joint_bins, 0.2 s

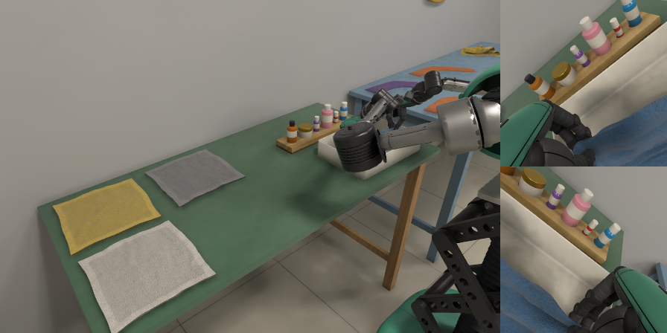R joints 35 49 -44 116 27 -76 52, 495 -189 82, 1 0 -100, 100 -4 1, 0, tips 18 33 124, 24 48 125, 6 46 125, -10 43 56, -22 42 51. L joints 67 32 -81 105 31 -77 72, 505 32 82, 0 0 -100, -100 4 0, 0, tips 18 -46 121, 24 -60 126, 5 -55 123, -10 -43 56, -22 -42 51. Torso joints 284. Base. Camera -159 983 694, 68 -51 -53, -62 -79 -4

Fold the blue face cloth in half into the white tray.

129 124 126 119 127 133 125 0 128 128 128 128 128 128 128 128 128 128 128 128 128 128 128 127 125 128 119 127 134 125 0 128 128 128 128 128 128 128 128 128 128 128 128 128 128 128 128 128 128 128
